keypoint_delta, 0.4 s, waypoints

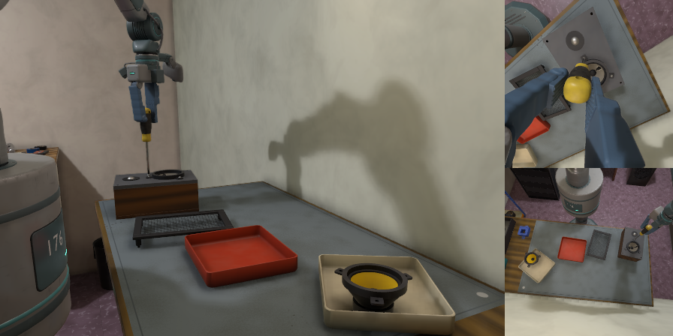R -291 76 1139, 0 100 -1, 47 1 88, 29. Base. Camera 1140, 0 19 98, 100 2 0

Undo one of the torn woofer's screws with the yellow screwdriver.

R500503500513500525486500474 B500500500
